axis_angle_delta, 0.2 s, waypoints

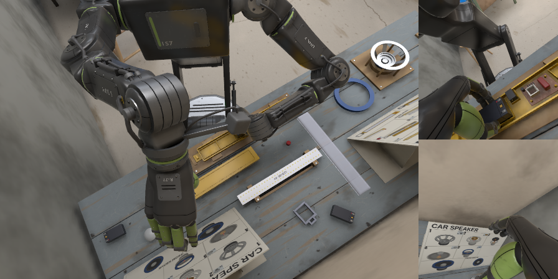R 610 60 462, 0 0 -100, 100 0 0, 96, tips 15 -12 123, 21 106 124, 4 106 125, -13 107 122, -28 104 102. L 268 183 43, 4 3 -100, 87 50 5, 29, tips 15 -24 124, 23 -68 125, 6 -68 125, -10 -43 56, -22 -42 51. Base. Camera 675 134 951, -37 -8 -93, 1 100 -8

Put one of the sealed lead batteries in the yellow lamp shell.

right position: 0.0 0.0 0.0; rotation: -0.65 -0.64 0.41 0.3; thumb: 0.0 0.0 0.0
left position: 0.2 0.0 -0.2; rotation: -0.53 0.85 0.00 4.3; gripper: 1.5; thumb: 0.3 -2.8 -1.0; index: -0.1 1.5 -0.4; middle: 0.0 1.3 -0.5; ring: 0.0 0.0 0.0; little: 0.0 0.0 0.0
base: 0.0 0.0 0.0
